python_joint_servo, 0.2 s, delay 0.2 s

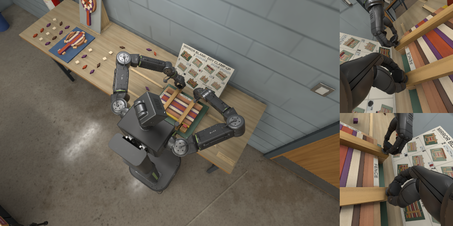R joints 109 41 -123 111 82 -31 22, 503 -82 105, -1 -1 -100, 61 79 -1, 28, tips 12 19 104, 20 59 105, 5 60 105, -8 35 48, -18 34 43. L joints 103 39 -116 102 110 -36 -23, 507 70 105, 0 2 -100, -29 96 2, 28, tips 14 -19 105, 20 -60 106, 5 -58 105, -8 -34 48, -18 -34 43. Torso joints 734. Base. Camera -157 -294 1355, 33 22 -92, 56 -83 0
right.servo_j([1.903, 0.716, -2.153, 1.939, 1.431, -0.544, 0.392])
right.gripper.move(0.028)
right.move_thumb(0.012, 0.019, 0.104)
right.move_index(0.020, 0.059, 0.105)
right.move_middle(0.005, 0.060, 0.105)
right.move_ring(-0.008, 0.035, 0.048)
right.move_little(-0.018, 0.034, 0.043)
left.servo_j([1.798, 0.686, -2.028, 1.776, 1.928, -0.630, -0.402])
left.gripper.move(0.028)
left.move_thumb(0.014, -0.019, 0.105)
left.move_index(0.020, -0.060, 0.106)
left.move_middle(0.005, -0.058, 0.105)
left.move_ring(-0.008, -0.034, 0.048)
left.move_little(-0.018, -0.034, 0.043)
torso.move(0.734)
base.move(0.000, 0.000, 0.000)

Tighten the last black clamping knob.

right.servo_j([1.836, 0.596, -2.046, 2.074, 0.906, -1.141, 1.648])
right.gripper.move(0.011)
right.move_thumb(0.015, 0.040, 0.098)
right.move_index(0.018, 0.047, 0.102)
right.move_middle(0.005, 0.049, 0.101)
right.move_ring(-0.008, 0.036, 0.047)
left.servo_j([1.577, 0.523, -1.747, 1.364, 2.261, -1.271, -1.453])
left.gripper.move(0.012)
left.move_thumb(0.013, -0.034, 0.101)
left.move_index(0.019, -0.049, 0.104)
left.move_middle(0.005, -0.052, 0.103)
left.move_ring(-0.008, -0.035, 0.047)
torso.move(0.736)
